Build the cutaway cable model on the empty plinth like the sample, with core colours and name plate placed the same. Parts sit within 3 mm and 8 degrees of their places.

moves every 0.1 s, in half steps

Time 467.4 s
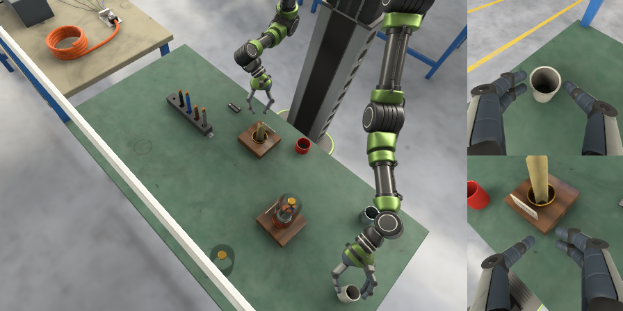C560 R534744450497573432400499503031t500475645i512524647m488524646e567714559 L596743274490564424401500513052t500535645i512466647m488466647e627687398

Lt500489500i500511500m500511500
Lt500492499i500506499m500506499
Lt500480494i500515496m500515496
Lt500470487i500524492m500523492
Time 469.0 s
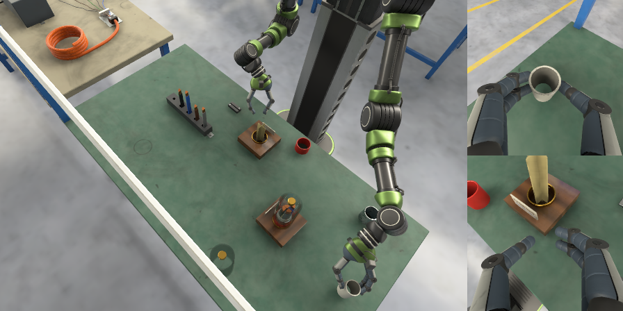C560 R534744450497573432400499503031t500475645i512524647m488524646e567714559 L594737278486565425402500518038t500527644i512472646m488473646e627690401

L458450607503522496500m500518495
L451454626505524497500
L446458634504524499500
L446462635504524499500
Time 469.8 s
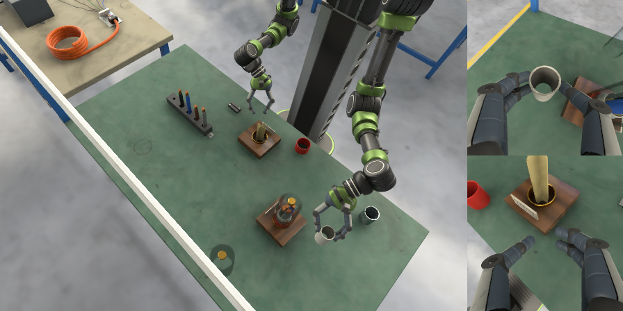C560 R534744450497573432400499503031t500475645i512524647m488524646e567714559 L578726317470568433409502542038t500527644i512472646m488473646e627708428

L443472637504526499500
L443474637504526501500
L443474637504526501500
L445476639502526500500
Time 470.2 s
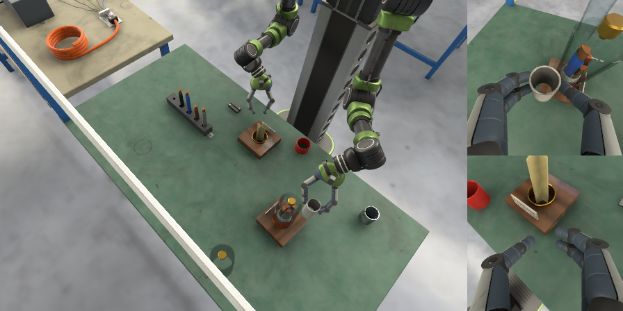C560 R534743450497573432400499503031t500475645i512524647m488524646e567714559 L569722338462569439416501554038t500527644i512472646m488473646e627712440

L445476637502526500500
L445476637502524502500
L445478637502524502500
L445478637499524504500
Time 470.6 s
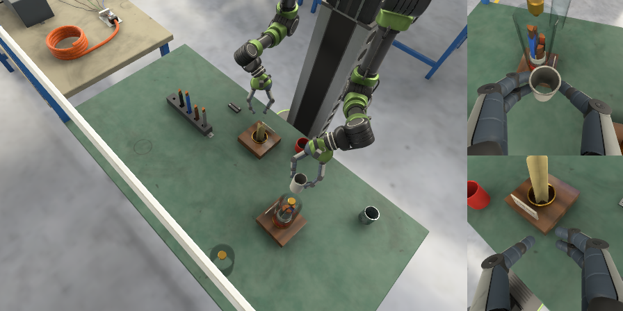C560 R534743450497573432400499503031t500475645i512524647m488524646e567714559 L560719360454569444423501564038t500527644i512472646m488473646e628714452

L445478637499524504500
L445480637499524504500
L445480637499524504500
L445482637499524504500
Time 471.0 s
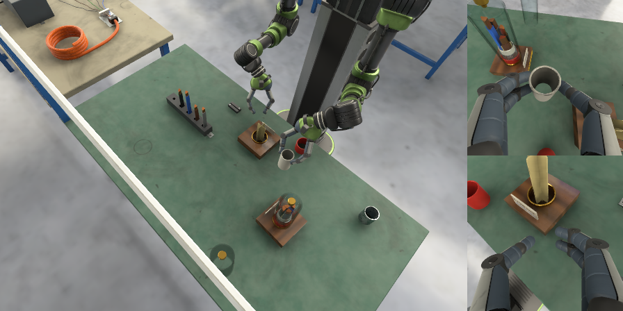C560 R534743450497573432400499503031t500475645i512524647m488524646e567714559 L551716381446568450432500573038t500527644i512472646m488473646e632715462

L445482637499522504500t500480494
L447482638499522504500
L448482636497522504500
L448486634497520504500
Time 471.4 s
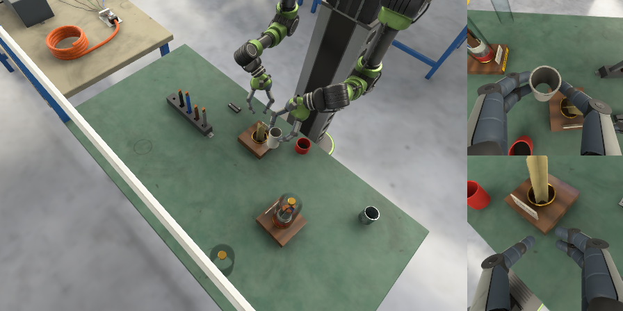C560 R534743451497573432400499503031t500475645i512524647m488524646e567714559 L542713402440567456441500580038t500527645i512472646m488473646e637715469

L451490626497520504500
L460494605497518504500
L470498582497516504500
L480502556499512504500
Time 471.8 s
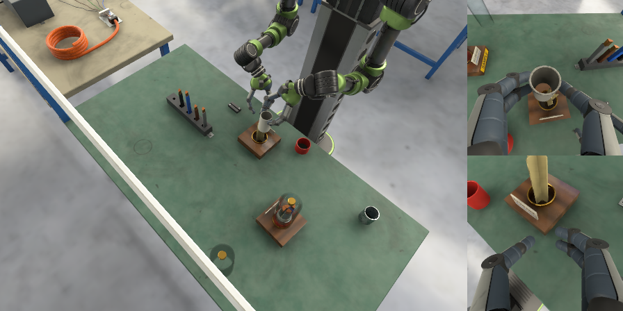C560 R534743451497573432400499503031t500475645i512524647m488524646e567714559 L536712417436565460447500585038t500527645i512472646m488473646e642715472

L487504536499510504500
L493504521
L498504512
hold
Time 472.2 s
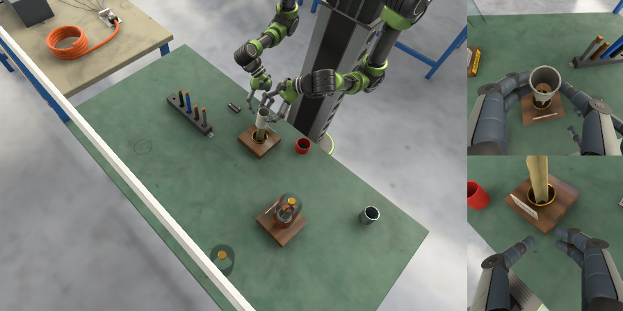C560 R534743450497573432400499503031t500475645i512524647m488524646e567714559 L534713422433564463451500587038t500527645i512472646m488473646e644714472

L502500502500502500500
hold
hold
hold
hold
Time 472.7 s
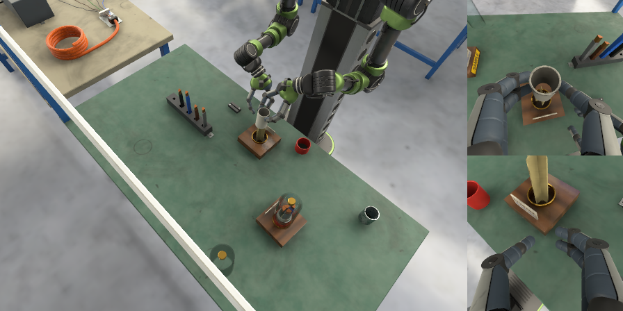C560 R534743451497573432400499503031t500475645i512524647m488524646e567714559 L534713422433564463452500588038t500527645i512472646m488473646e644714472

hold
L502500500
hold
hold
L502500500
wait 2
L504504503500500498500
L503510505501500494500
L503516505
